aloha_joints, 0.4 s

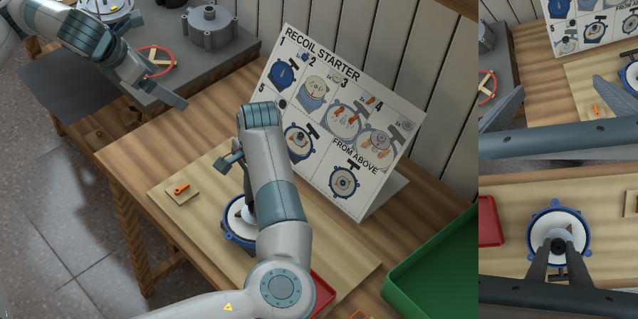R joints 90 15 -85 84 -91 94 -110, 646 -14 106, 0 0 -100, 2 100 0, 27. L joints 86 53 -61 132 -112 103 74, 585 271 252, 59 3 -80, 6 -100 0, 128. Torso joints 626. Base. Camera 265 -604 1089, 32 56 -76, 87 -50 0
[1.505, 0.929, -1.073, 2.312, -1.946, 1.799, 1.284, 1.00, 1.564, 0.260, -1.489, 1.468, -1.584, 1.647, -1.911, 0.21, 0.626, 0.000, 0.000, 0.000]

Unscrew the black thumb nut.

[1.505, 0.929, -1.073, 2.311, -1.947, 1.798, 1.284, 1.00, 1.570, 0.257, -1.494, 1.464, -1.581, 1.649, -2.862, 0.14, 0.626, 0.000, 0.000, 0.000]
